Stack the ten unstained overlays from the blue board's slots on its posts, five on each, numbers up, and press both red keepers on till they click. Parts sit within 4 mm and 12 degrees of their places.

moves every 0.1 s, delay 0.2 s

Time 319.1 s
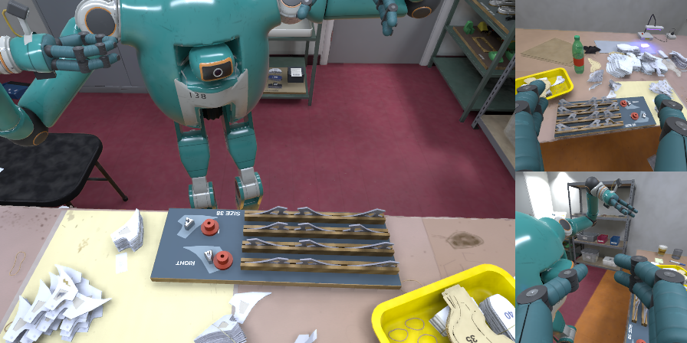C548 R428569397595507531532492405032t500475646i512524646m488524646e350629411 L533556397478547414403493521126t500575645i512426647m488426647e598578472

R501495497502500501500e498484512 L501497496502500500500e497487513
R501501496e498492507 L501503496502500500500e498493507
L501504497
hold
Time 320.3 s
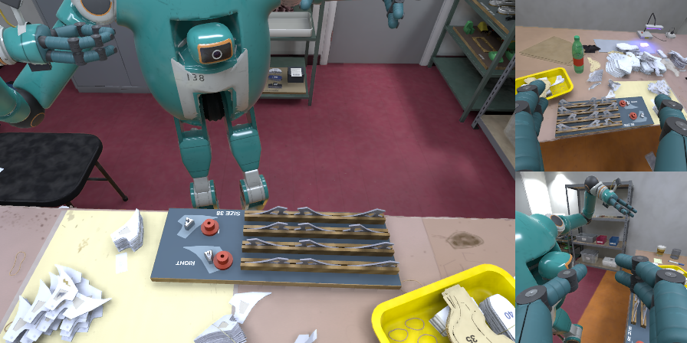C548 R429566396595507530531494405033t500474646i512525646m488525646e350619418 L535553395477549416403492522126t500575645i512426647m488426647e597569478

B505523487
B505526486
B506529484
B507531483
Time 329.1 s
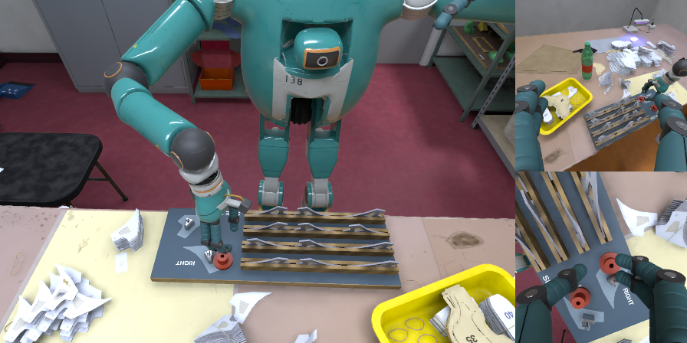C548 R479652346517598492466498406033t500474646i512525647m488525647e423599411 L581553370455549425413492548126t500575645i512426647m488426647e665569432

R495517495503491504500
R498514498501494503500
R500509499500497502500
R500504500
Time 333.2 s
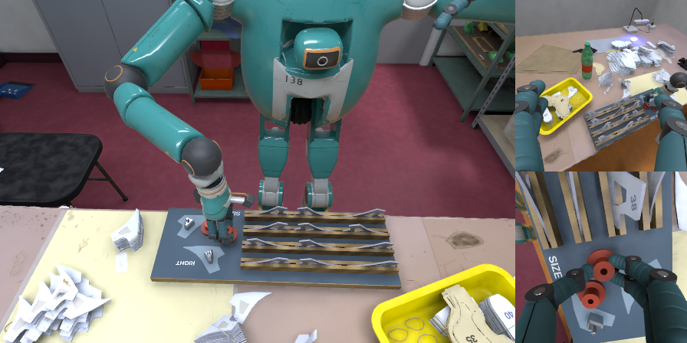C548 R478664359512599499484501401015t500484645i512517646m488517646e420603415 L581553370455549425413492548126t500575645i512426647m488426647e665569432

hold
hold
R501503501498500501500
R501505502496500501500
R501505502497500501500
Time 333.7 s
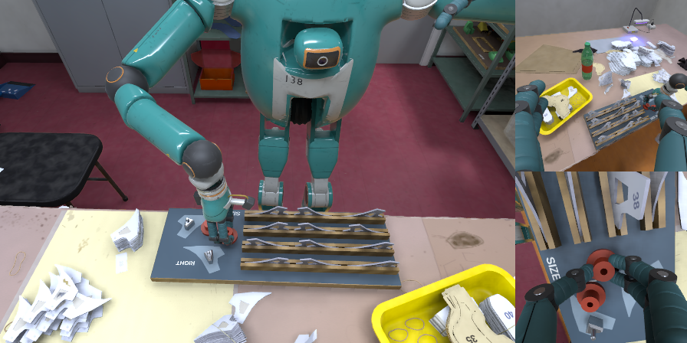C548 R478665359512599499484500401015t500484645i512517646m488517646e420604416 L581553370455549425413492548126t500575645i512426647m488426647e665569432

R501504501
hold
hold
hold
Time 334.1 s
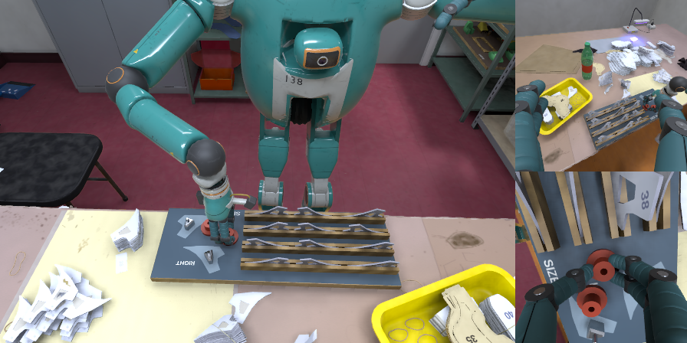C548 R479667360511599495484496401015t500484645i512517646m488517646e420605417 L581553370455549425413492548126t500575645i512426647m488426647e665569432

Rt500510496i500491497m500491497
Rt500500499i500499500m500499500
Rt500499500i500501500m500501500
Rt500498500i500503500m500503500
Rt500497500i500504500m500504500
Rt500493500i500507500m500507500
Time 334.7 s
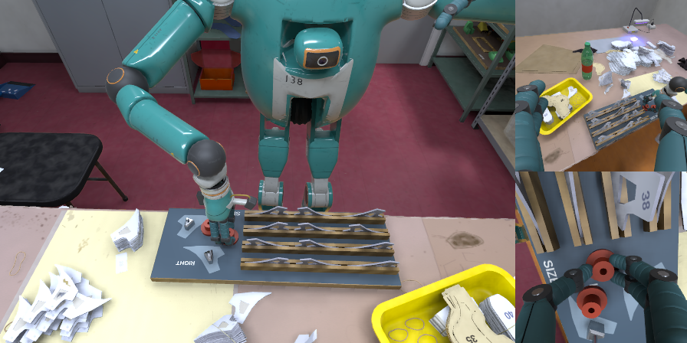C548 R479667360511599495484496401019t500482645i512518647m488518647e420605417 L582553370455549425413492548126t500575645i512426647m488426647e665569432

Ri500505500
Rt500495501m500505500
Rm500502500
hold
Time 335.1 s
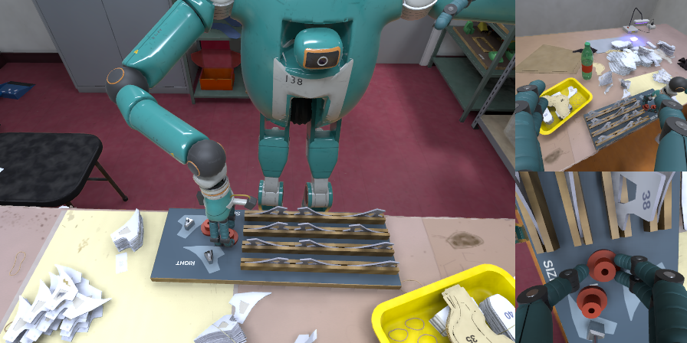C548 R479667360511599495484496401031t500476645i512524647m488524647e420605417 L581553370455549425413492548126t500575645i512426647m488426647e665569432

Rm500499500
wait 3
R500497500
R500492500
R500483500499501499500e495490499
R500476500497502499500e492487500
R503472501494504498500
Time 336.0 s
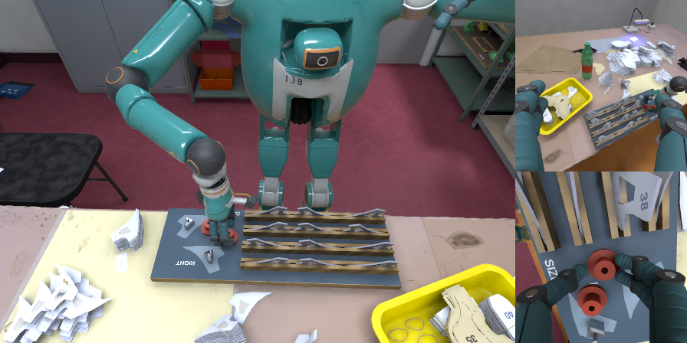C548 R479666360511599495484496401033t500474646i512525647m488525647e420604417 L581553370455549425413492548126t500575645i512426647m488426647e665569432

R509470503491506497500
R519473504489508495500
R530479504487509494500
R539486505486509495500
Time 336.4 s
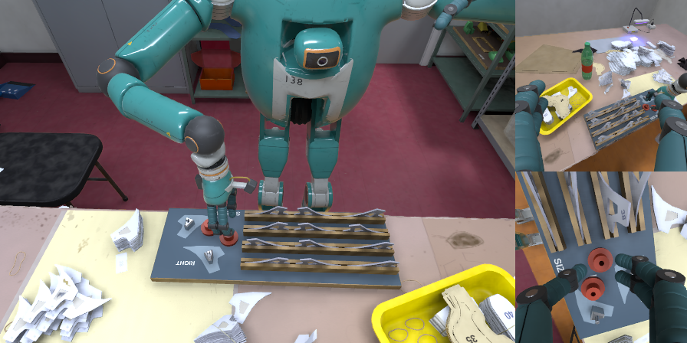C548 R480654360513598485478488403033t500474646i512525647m488525647e416600418 L581553370455549425413492548126t500575645i512426647m488426647e665569432

R545490505485510495500
R547493505485510494500
R546493506485510494500
R546492506485510494500
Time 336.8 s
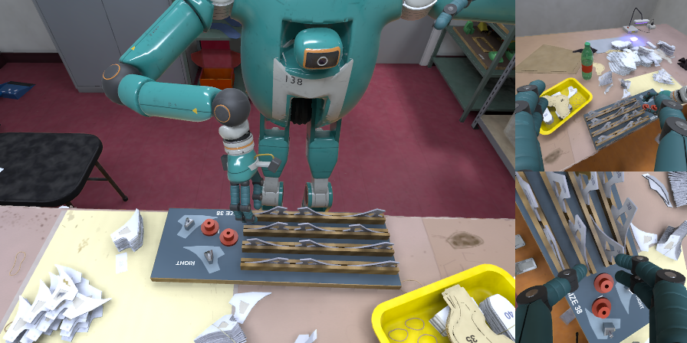C548 R496647361517592463464471411033t500474646i512525647m488525647e420604416 L581553370455549425413492548126t500575645i512426647m488426647e665569432

R546492505485510494500e539521488
R547492505485510495500e544519488
R547492505484510495500e548518490
R547493505484510494500e551517493
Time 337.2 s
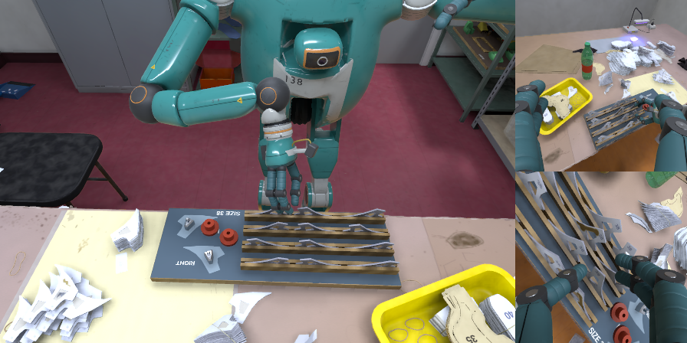C548 R516643363517579442448457426033t500474646i512525647m488525647e434614411 L581553370455549425413492548126t500575645i512426647m488426647e665569432

R546493505485510494500e553515495
R547492505485510494500e555511497
R546492505485510495500e556507500
R546492505485510495500e556504503
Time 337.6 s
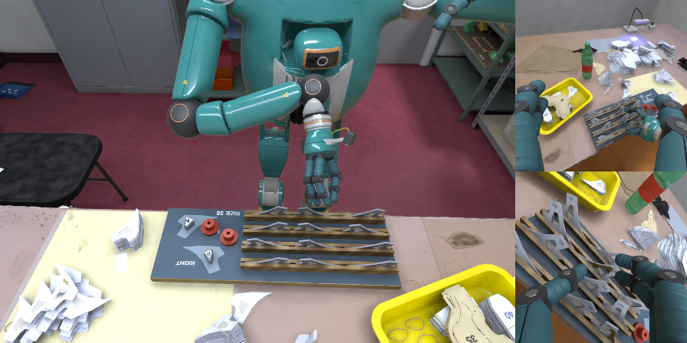C548 R536639364512563423434447447033t500474646i512525647m488525647e456621407 L581553370455549425413492548126t500575645i512426647m488426647e665569432

R546494505485510495500e556502506
R541499505486509495500e549502510
R534505506488507495500
R522517507491505497500e525514521
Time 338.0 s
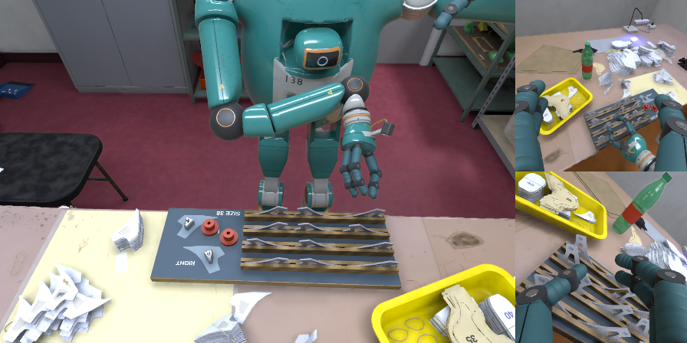C548 R558635366502541409422443473033t500474646i512525647m488525647e486623409 L582553370455549425413492548126t500575645i512426647m488426647e665569432

R511528509495503498500e513524529
R504533510497502499500e504525529
R501533510
R499530508499500500500
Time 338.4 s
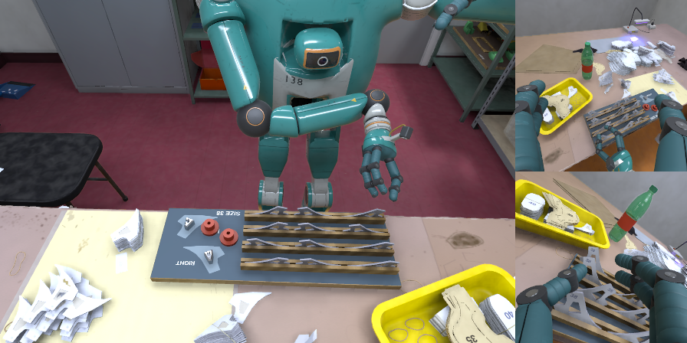C548 R566641369496531405418444485033t500474646i512525647m488525647e493629417 L582553370455549425413492548126t500575645i512426647m488426647e665569432

R499524506
R499516504
R500509502
hold
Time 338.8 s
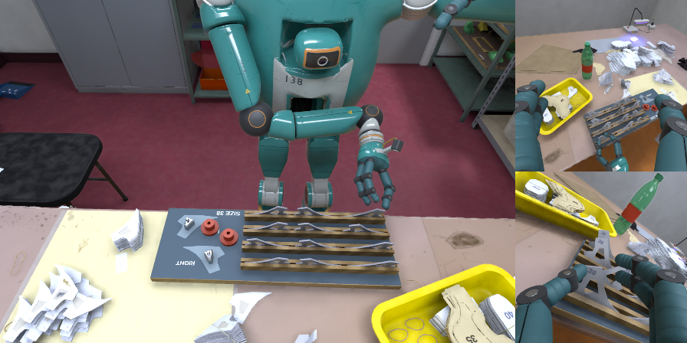C548 R567653372495529404418444488033t500474646i512525647m488525647e494635424 L582553370455549425413492548126t500575645i512426647m488426647e665569432

R500501500
hold
hold
R500504498
R500508496
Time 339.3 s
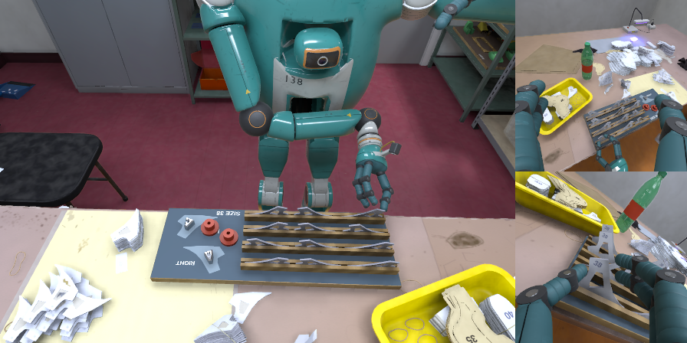C548 R567656373496529404418444487033t500474646i512525647m488525647e494635425 L581553370455549425413492548126t500575645i512426647m488426647e665569432

R500506494
R500503494
hold
hold
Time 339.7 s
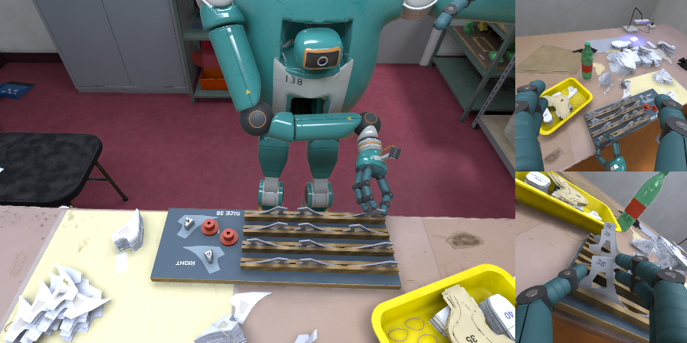C548 R567658371495529404418444487033t500474646i512525647m488525647e494636426 L582553370455549425413492548126t500575645i512426647m488426647e665569432

hold
R500500499t500502500i500499500m500499500
R500500499499501501500
Rt500504500i500497500m500497500
R500500500500500500500t500502500i500499500m500499500
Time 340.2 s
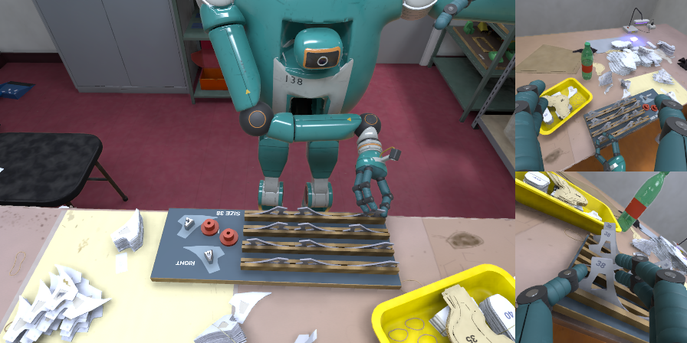C548 R567658370495529404418444487032t500475646i512524647m488524647e494635425 L581553370455549425413492548126t500575645i512426647m488426647e665569432

Ri500499500m500499500
R500500500t500502500i500499500m500499500
hold
hold
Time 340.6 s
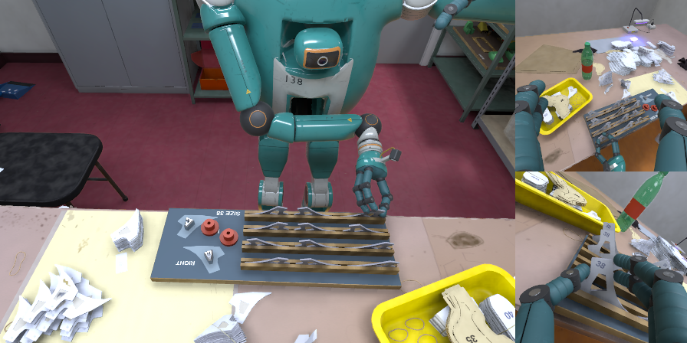C548 R566658370495528404418444488028t500478646i512523647m488523647e494635425 L581553370455549425413492548126t500575645i512426647m488426647e665569432

R500499500i500499500
R500497500t500502500m500498500
R500495499i500498500
R500493498t500502499e500496494
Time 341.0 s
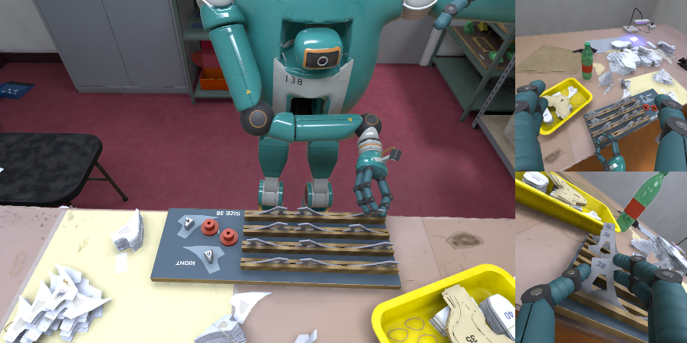C548 R567658370495528404418444488026t500479646i512522647m488523647e494635425 L582553370455549425413492548126t500575645i512426647m488426647e665569432

R500490497m500498499
R500486496
R501479495502500500500
R501472493503500500500m500498500
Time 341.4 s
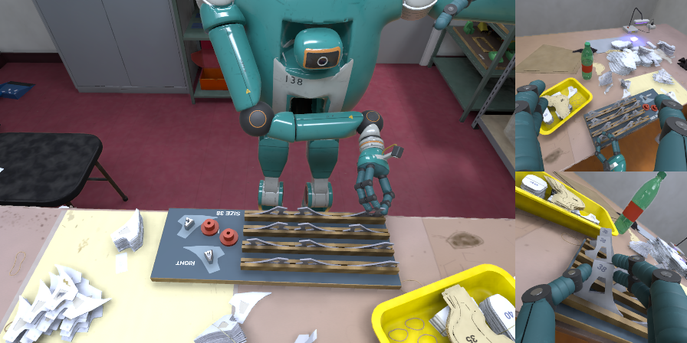C548 R567654369495528404418444488024t500480645i512521647m488521647e494634424 L582553370455549425413492548126t500575645i512426647m488426647e665569432

R498467490506500500500t500502500i500499500e499489487
R493466488509501500500e497488485
R482472487513501499500e489491486
R471483487515501499500e480497489
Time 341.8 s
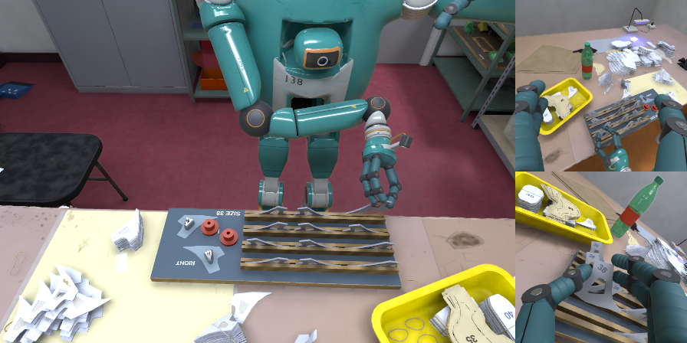C548 R566642366495535406418445484022t500481645i512520647m488521647e494631420 L582553370455549425413492548126t500575645i512426647m488426647e665569432

R460493486517501499500e472501492
R453502486518500500500e466504495
R450505486518500500500e465504496
R449506486518501500500e466502497
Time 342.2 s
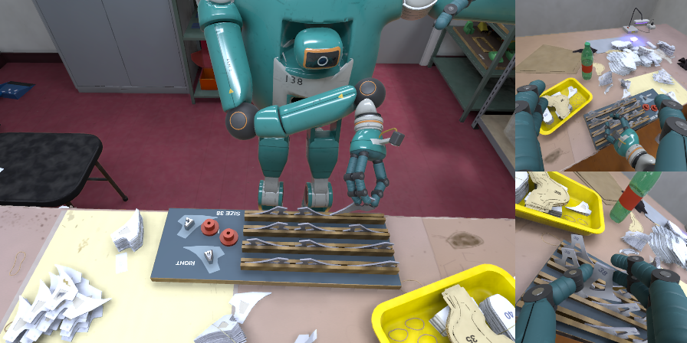C548 R549637360495559419417452470021t500482645i512520647m488520647e482629414 L582553370455549425413492548126t500575645i512426647m488426647e665569432

R449505486518501499500e469500498
R449505486519501499500e471498498
R449506486519501500500e473496497
R449506485519501500500e475494496
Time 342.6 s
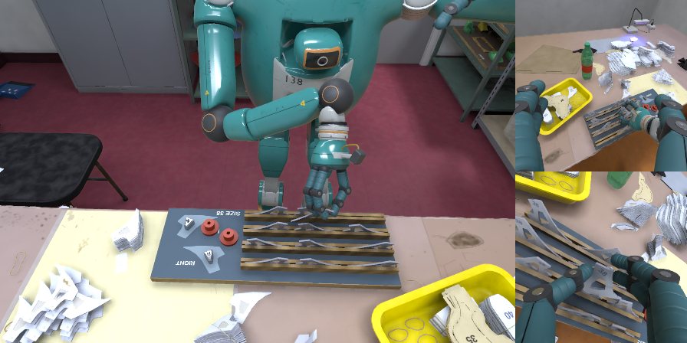C548 R530640355496576436417462460021t500482645i512520647m488520647e471630414 L582553370455549425413492548126t500575645i512426647m488426647e665569432

R449506485518501500500e477491495
R449506485518501499500e478489494
R449505485519500499500e474482490
R449506485519500500500e467472486
